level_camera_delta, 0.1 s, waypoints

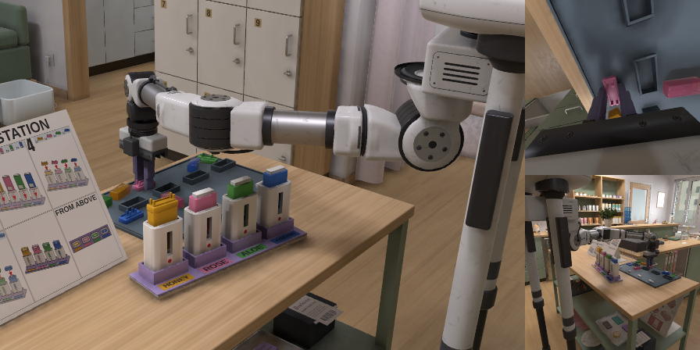R -238 680 1529, 0 100 0, 76 0 -65, 21. Base. Camera 702, 2 39 92, 100 -5 0

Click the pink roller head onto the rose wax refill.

R507473490500500500479 B500500500
